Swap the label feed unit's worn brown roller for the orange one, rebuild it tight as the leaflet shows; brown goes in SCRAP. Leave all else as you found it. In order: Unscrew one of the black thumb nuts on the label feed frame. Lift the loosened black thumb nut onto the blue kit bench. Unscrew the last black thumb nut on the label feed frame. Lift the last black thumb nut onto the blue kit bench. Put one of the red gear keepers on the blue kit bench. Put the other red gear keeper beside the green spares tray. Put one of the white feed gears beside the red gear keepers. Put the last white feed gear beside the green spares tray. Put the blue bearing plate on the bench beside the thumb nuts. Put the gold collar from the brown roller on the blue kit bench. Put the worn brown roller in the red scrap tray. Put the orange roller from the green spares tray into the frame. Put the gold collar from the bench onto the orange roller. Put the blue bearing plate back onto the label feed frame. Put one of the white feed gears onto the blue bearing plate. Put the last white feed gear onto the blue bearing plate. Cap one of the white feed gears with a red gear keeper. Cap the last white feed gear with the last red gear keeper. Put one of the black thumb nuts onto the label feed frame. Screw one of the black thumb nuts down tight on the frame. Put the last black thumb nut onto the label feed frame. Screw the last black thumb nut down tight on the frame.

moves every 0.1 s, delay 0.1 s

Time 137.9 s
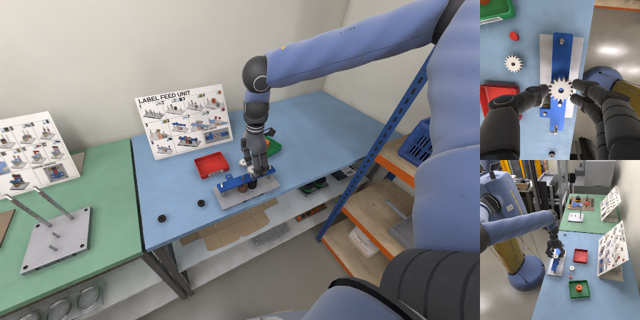C544 R515635379500600500544500410040t500469676i515531678m485531678e615513369

R510497550e502502499
R511508557e497506503
R510518557e494512507
R510531551e491520511
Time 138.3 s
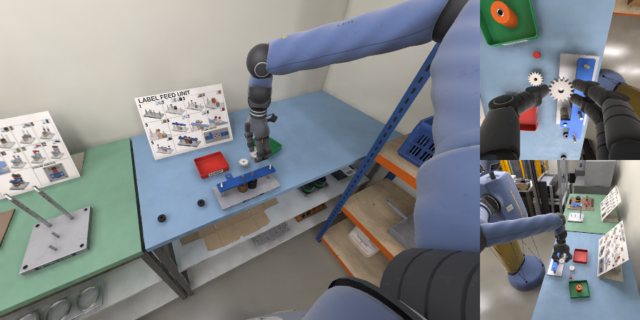C544 R518633399500600499544499410040t500469676i515531678m485531678e615513368

R509539543e490524512
R506541528e490524511
R503538513
R501530503
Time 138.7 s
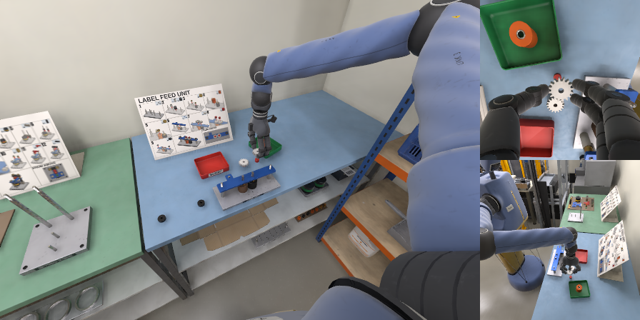C544 R522649417500600498544498410040t500469676i515531678m485531678e611521372

R500521499
R499510498
hold
hold
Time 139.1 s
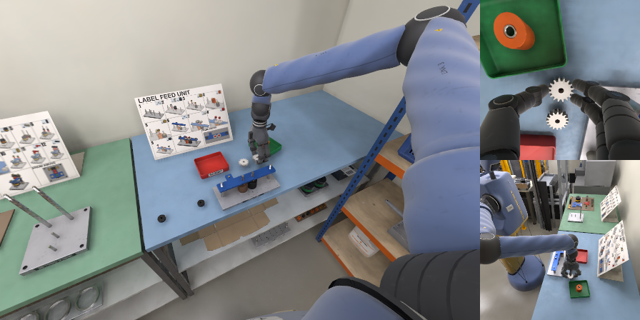C544 R522659418500600499544499410040t500469676i515531678m485531678e610526374

Rt500504499i500496499m500496499
R499498499t500501500i500499500m500499500
R499497499t500499500i500501500m500501500
R499495499t500498500i500502500m500502500
R500488499t500497500i500504500m500504500
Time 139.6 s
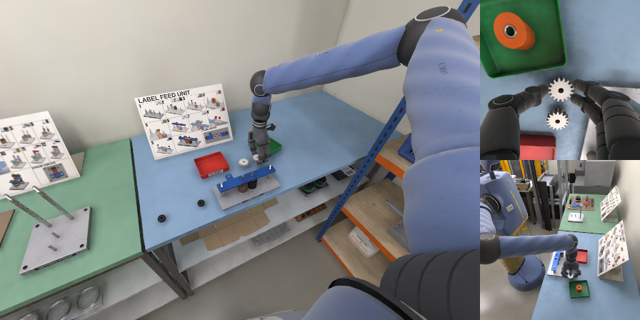C544 R522658418500600500544500410042t500468677i515532678m485531679e610526374

R499478498t500496500i500505500m500505500
R497466492t500494500i500506500m500506500e503484495
R494459485i500504500e504479493
R491456474e505479492
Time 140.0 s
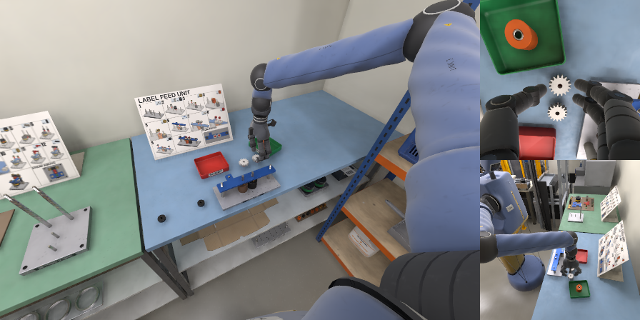C544 R522651417500600500544500410051t500463677i515536678m485536679e612522372

R487461464e505481492
R484469455
R483478450
R482487448
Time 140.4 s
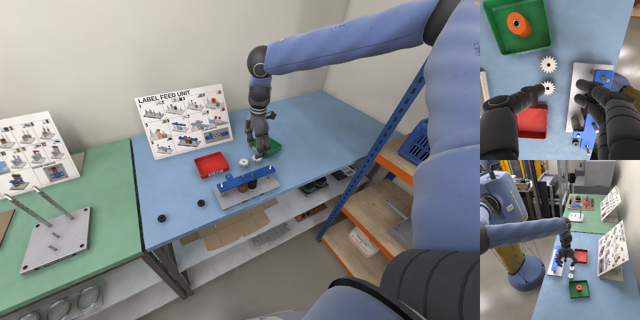C544 R518635404500600501544501410056t500460677i515538678m485539679e614513369

R482495448
R483499453e492497503
R486500461
R489501471
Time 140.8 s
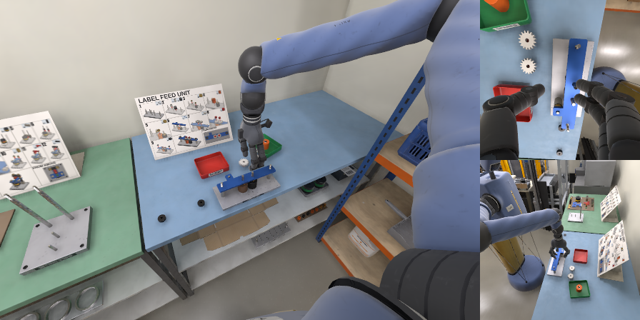C544 R511632383500600501544501410056t500460677i515538678m485539679e612511369

R493502480
R496501489
hold
hold
